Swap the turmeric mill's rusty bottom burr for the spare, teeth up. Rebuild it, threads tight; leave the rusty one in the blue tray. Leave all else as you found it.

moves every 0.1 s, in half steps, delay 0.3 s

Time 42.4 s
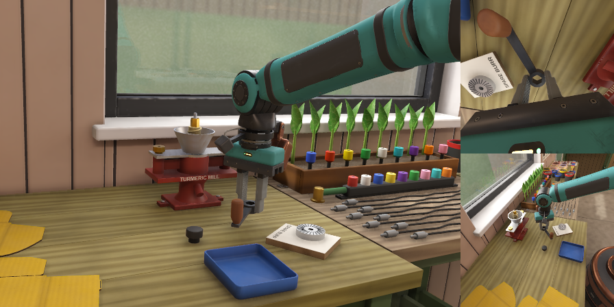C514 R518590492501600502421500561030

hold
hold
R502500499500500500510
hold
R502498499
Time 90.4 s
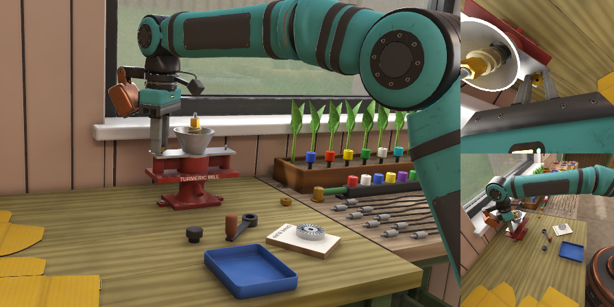C514 R469564511500600500493500400023

R503492499500344500500
R501492498500344500500
R501492499500344500500
R502492499500344500500
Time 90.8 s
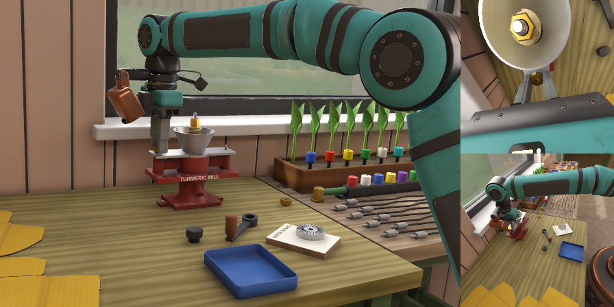C514 R469564511500600500570500428023

R501492497500344500500
R502492498500350500500
R502492498500390500500
R502492499500436500500
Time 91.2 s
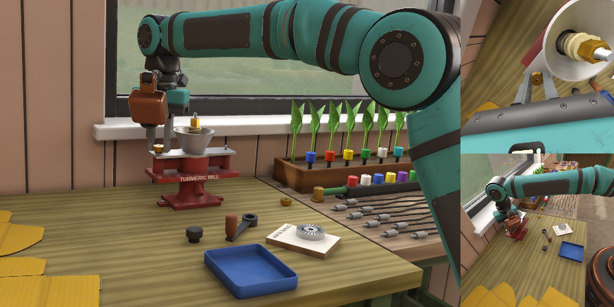C514 R469564511500600500600500504023

R503492497500474500500
hold
hold
hold
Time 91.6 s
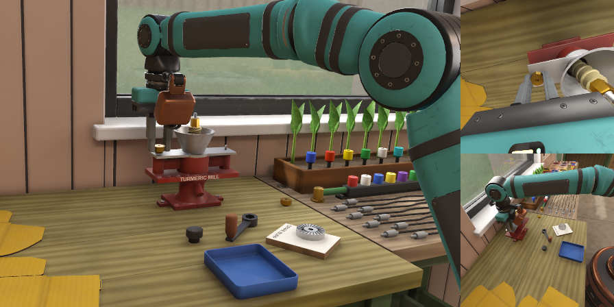C514 R469564511500600500587500549023

hold
R502492497500500500512
hold
hold
hold
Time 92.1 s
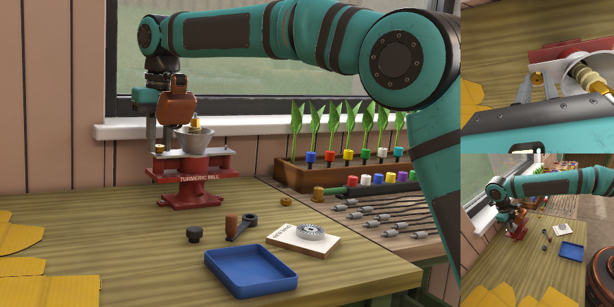C514 R469564511500600500586500550023

R502500501500526500500
R503498499500570500500
R503498499500614500500
R503498499500642500500
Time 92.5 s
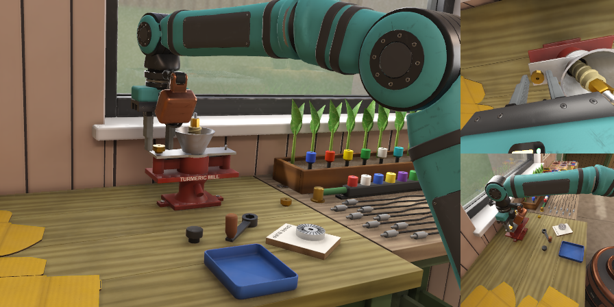C514 R469564511500600500587500549035

R502498499500652500500
R502498500500656500500
R504498499500656500500
R504498499501656502500
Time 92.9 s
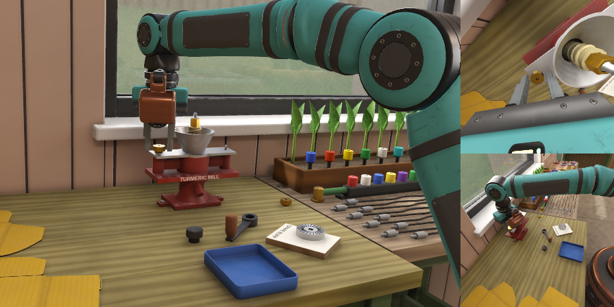C514 R469564511500600500599500486035

R503498498501656502500
R503496497501656501500
R503496499500656500500
R503498499500656500500
